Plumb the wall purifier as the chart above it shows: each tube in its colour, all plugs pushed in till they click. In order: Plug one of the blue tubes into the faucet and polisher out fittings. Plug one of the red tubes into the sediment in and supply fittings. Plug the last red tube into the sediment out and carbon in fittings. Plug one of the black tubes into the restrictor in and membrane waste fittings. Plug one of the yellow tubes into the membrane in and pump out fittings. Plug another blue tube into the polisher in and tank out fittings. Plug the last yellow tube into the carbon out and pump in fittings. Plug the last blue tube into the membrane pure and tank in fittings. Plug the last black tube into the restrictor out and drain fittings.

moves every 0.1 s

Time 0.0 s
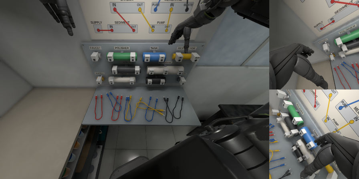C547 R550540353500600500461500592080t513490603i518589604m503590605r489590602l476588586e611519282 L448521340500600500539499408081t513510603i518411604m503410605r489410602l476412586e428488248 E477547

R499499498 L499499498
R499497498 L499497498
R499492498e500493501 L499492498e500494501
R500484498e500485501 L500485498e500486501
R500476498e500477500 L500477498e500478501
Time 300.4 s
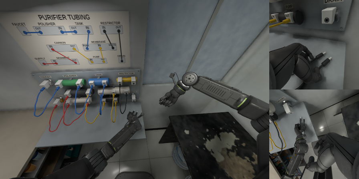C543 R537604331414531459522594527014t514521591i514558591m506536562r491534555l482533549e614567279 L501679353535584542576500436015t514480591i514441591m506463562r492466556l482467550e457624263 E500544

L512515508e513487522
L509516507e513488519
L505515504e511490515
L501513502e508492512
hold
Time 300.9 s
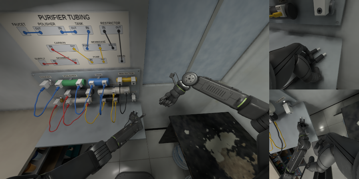C543 R537604330414531459522594527014t514521591i514558591m506536562r491534555l482533549e614567279 L505686356536584541576500435015t514480591i514441591m506463562r492466556l482467550e461620270 E500544

L499504499
hold
hold
hold
hold
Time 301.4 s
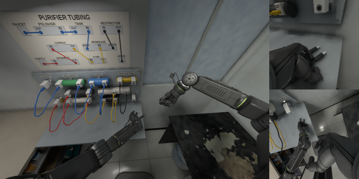C543 R537604331414531459522594527014t514521591i514558591m506536562r491534555l482533549e614567280 L505687356536584541576500435015t514480590i514441591m506463562r492466556l482467550e462620271 E500544

L500499500t500498500i500502500
L500500501t500496500i500504500
Li500504500
Lt500497500i500504500
Lt500498500i501504500
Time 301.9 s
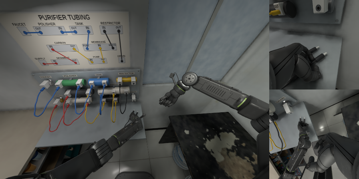C543 R537604331414531459522594527014t514521591i514558591m506536562r491534555l482533549e614567280 L505687357536584541576499435009t515476590i515446591m506463562r492466556l482467550e462619272 E500544

L499499499t500498500i501504500
Lt500498500i501504500
Lt499497500i500504500
Lt500497500i500504500
L499497499t500497500i500504500e497498504
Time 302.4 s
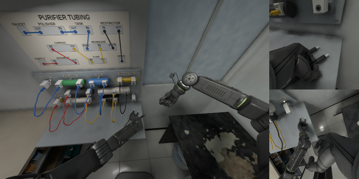C543 R537604330414531459522594527014t514521591i514558591m506536562r491534555l482533549e614567279 L505687357536584541576500435002t515472590i515452591m506463562r492466556l482467550e462619272 E500544

L499486498500500499500t500497500i501504500e486500505
L501472495500499497500t500497500i501504500e475501505
L507459487498499488500t500496500i501505500e467506497
R499501498499501500500 L515451479497498479500t500495500i500505499e467509489
R502508497494505502500e501499499 L520445474495497472500t500494499i500506498
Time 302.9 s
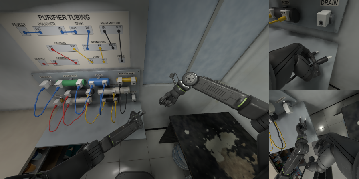C543 R537604330414531459522594526014t514521591i514558591m506536562r491534555l482533549e614567279 L508676354544580541576491436000t515471592i516455593m506463562r492466556l482467550e453621271 E500544

R506518495488510504500e503500496 L522442473495496468500t500493495i501507495r500500499
R509527494482516507500e505507491 L521442474494496466500t503481487i505518486m500500498r500500498l500499499
R511533493478520508500 L520443476493496465500t505472477i507525475m500500497r500500497l500500498
R512536492475522508500 L518443478492496464500t505470474i507526472
R513537491474522509500 L515444481491496464500m500500497r500500498l500500498
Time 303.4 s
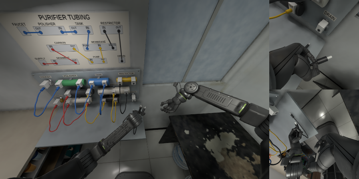C543 R541616329404512475514599494014t514521591i514558591m506536562r491534555l482533549e616570276 L518650343576553538564447445000t515468591i516454592m506463559r492466553l482467548e445625263 E500544

R512537491474522509500 L512446484491496465500t505472475r500500498l501500498e494504490
R512537491475522509500 L509449486490496465500i507528473m500500497r500500498e489500498
R511537491475522509500 L507451489489496466500t505473476r500500498l501499498e488499500
R510537491474522509500 L504453492488496466500m500500497r499500498l500500498e493500498
R503537490474522509500 L500456496488496466500r499500498l500500498e497501496
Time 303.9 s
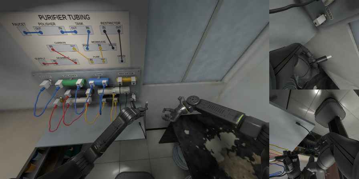C543 R545629327400496502496592461014t514521591i514558591m506536562r491534555l482533549e617578271 L523631339590521538537418457000t515467590i516453592m506463556r492466550l483467545e442626260 E500544

R495536489474522508500 L497458499487497466500m500500498r500500498l500500498
R485536488474522508500 L493461503487497466500m500499498r500499498
R477536488474522508500e491531487 L489463506486497467500l500499499
R471536487474523509500e488537484 L485466510486497467500
R470535487475523509500e486541481 L482467514486497467500r500499499
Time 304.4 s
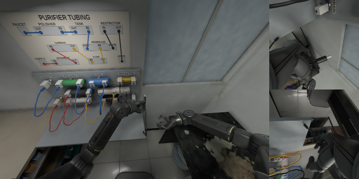C543 R540644324407491535469570436014t514521591i514558591m506536562r491534555l482533549e614589266 L520614340590486542496403476000t515467590i516453592m506462553r492465548l482466543e442627258 E500544

R469535487475523509500e484540478 L478470518486497467500l500499500e489497507
R469534487475522509500e482540477 L475473520486497468500r500499499e479493512
R469534488474522509500e479540475 L474478521487498472500e474491514
R469533488475522509500e477538474 L476483519489499477500e481493511
R473529490478520508500e477534475 L483489513493499484500e490496507
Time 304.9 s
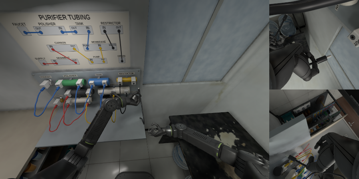C543 R527660320426500567437536431014t514521591i514558591m506536562r491534555l482533549e607605257 L510602350575458551454411495000t515467590i516453592m506462553r492464547l482465543e436624262 E500544

R478524491482516506500e480527479 L491494506
R486515494488510504500e486517486
hold
hold
R499500499
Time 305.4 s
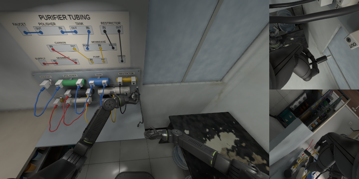C543 R523666319434506575428523434014t514521591i514558591m506536562r491534555l482533549e601612251 L509601351573455552450414496000t515467590i516453592m506462553r492464547l482465543e435624263 E500544

hold
hold
hold
hold
hold
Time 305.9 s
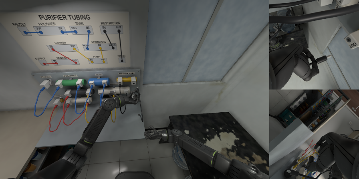C543 R523666319434506575428523434014t514521591i514558591m506536562r491534555l482533549e601612251 L509601351573455552450414496000t515467590i516453592m506462553r492464547l482465543e435624263 E500544

hold
hold
hold
hold
hold
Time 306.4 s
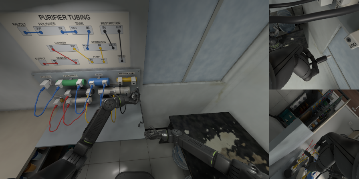C543 R523666319434506575428523434014t514521591i514558591m506536562r491534555l482533549e601612251 L509601351573455552450414496000t515467590i516453592m506462553r492464547l482465543e435624263 E500544

hold
hold
hold
hold
hold
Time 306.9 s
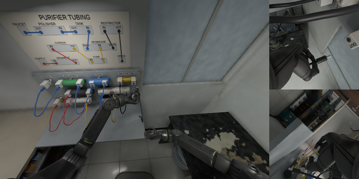C543 R523666319434506575428523434014t514521591i514558591m506536562r491534555l482533549e601612251 L509601351573455552450414496000t515467590i516453592m506462553r492464547l482465543e435624263 E500544

hold
hold
hold
hold
hold
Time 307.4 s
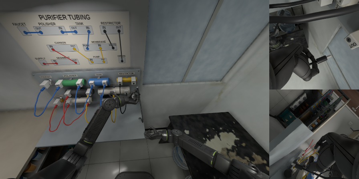C543 R523666319434506575428523434014t514521591i514558591m506536562r491534555l482533549e601612251 L509601351573455552450414496000t515467590i516453592m506462553r492464547l482465543e435624263 E500544

hold
hold
hold
hold
hold
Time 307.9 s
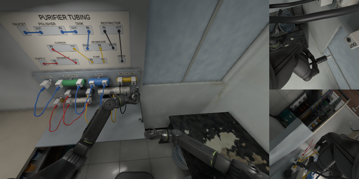C543 R523666319434506575428523434014t514521591i514558591m506536562r491534555l482533549e601612251 L509601351573455552450414496000t515467590i516453592m506462553r492464547l482465543e435624263 E500544

hold
hold
hold
hold
hold
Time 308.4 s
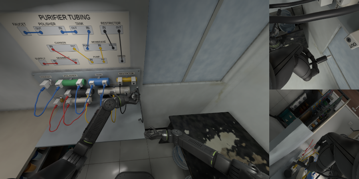C543 R523666319434506575428523434014t514521591i514558591m506536562r491534555l482533549e601612251 L509601351573455552450414496000t515467590i516453592m506462553r492464547l482465543e435624263 E500544

hold
hold
hold
hold
R489489510e495503504
R478479520501501500500e491503512
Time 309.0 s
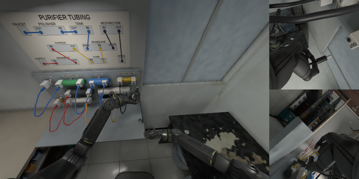C543 R521664320434506575428523434014t514521591i514558591m506536562r491534555l482533549e601612251 L509601351573455552450414496000t515467590i516453592m506462553r492464547l482465543e434624263 E500544

R471473527e489502519
R472473526
R480481518501500500500
R490489509
hold
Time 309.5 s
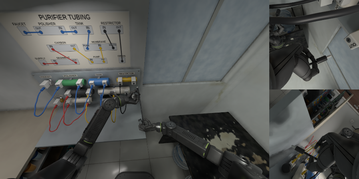C543 R513656328434505575428524435014t514521591i514558591m506536562r491534555l482533549e598612258 L509601351573455552450414496000t515467590i516453592m506462553r492464547l482465543e435624262 E500544

hold
hold
hold
hold
R495505504499501499500
R492509509499502498500
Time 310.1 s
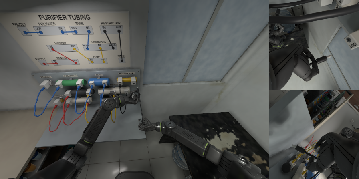C543 R513656329434505575428524435014t514521591i514558591m506536562r491534555l482533549e597612258 L509601351573455552450414496000t515467590i516453592m506462553r492464547l482465543e435624263 E500544

R489509512499502497500
R489506511
R490503510
R491501509
hold
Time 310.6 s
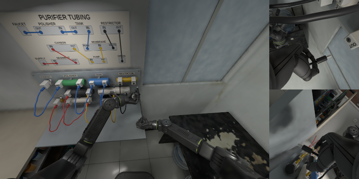C543 R508659334436507576427525436014t514521591i514558591m506536562r491534555l482533549e593614262 L509601351573455552450414496000t515467590i516453592m506462553r492464547l482465543e435624263 E500544

hold
R499499500
hold
R499499499
hold
Rt500504500i500495500l501499501
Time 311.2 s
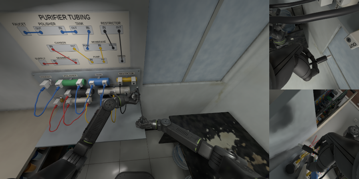C543 R508659335436508576427525436014t514521591i514558591m506536562r491534555l482533549e592614263 L509601351573455552450414496000t515467590i516453592m506462553r492464547l482465543e435624263 E500544

R500498499
Rt500504500i500495500
Ri500495500
Rt500502500i500495500
Rt500502500i500495500
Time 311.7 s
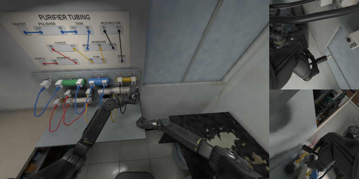C543 R508659335436508576427525436006t514525591i515551592m506536562r491534555l482532550e592614263 L509601351573455552450414496000t515467590i516453592m506462553r492464547l482465543e435624263 E500544

Rt500503500i500495500
Rt500503500i500495500
Rt500504500i501495500
Rt500504499i501495499
R500500501503498497500t500505499i501495498 L497501501498501504500
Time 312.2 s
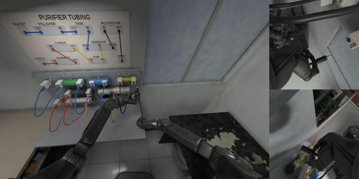C543 R508659335436508576427525436000t515529591i516545593m506536562r491534555l482532550e592614263 L509601351573455552450414496000t515467590i516453592m506462553r492464547l482465543e435624263 E500544

R500500504507494493500t500506499i501495498 L494504505497502512500
R501500509513490488500t501512493i502489492m500500499r500500499l500501499 L490507509495503520500
R501500513517486483500t504523484i505479482m500500498r500500497l500500498 L487510513493504526500
R501500514519484480500t505526479i506476477m500500497 L486509516493504526500
R501499515520483479500t503522484i505479482m500500497l501500498 L487507517494503521500
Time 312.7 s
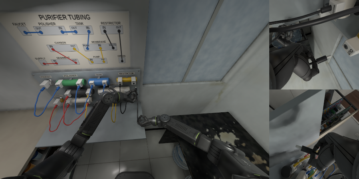C543 R508659338427507568443547433000t515531591i516544592m506536560r491534553l482533549e592610270 L506605355584479551473404504000t515467590i516453592m506462553r492464547l482465543e430618272 E500544

R502498515521482479500t502518488i504482487m500500497r500500498l501501498 L491504518496502514500
R502498515521482479500t502516490i504484489m500500497r500500498 L494502518
R502498515521483479500r500500498l500500498 L497500515
R501498515521483479500t502515491i503485490m500500497r500500498l500500498
R500497515521483479500r500500498 L499499504
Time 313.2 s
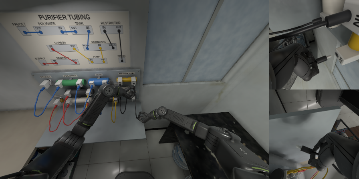C543 R508659344415512551477579442000t515530591i516544592m506536556r492534550l482533546e591602280 L503607361586491550485401508000t515467590i516453592m506462553r492464547l482465543e430613279 E500544

R500497515521482479500m500500498r500501498l500500498
R500497515521483479500m500501498r500501498
R501497515521483479500l500501499
R500497514521483479500r500501499l500501499
R500497514521483479500e489480520
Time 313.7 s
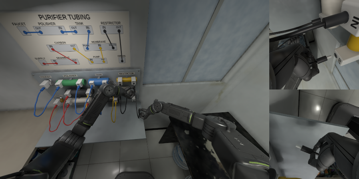C543 R508659350410526534515594468000t515530591i516544592m506537553r492535548l482534544e588595289 L503607362586491550485401508000t515467590i516453592m506462553r492464547l482465543e430613279 E500544

R500497513520484480500r500501499l500501499
R500497511517486483500
R499498508512490488500
R500498504507494493500
hold
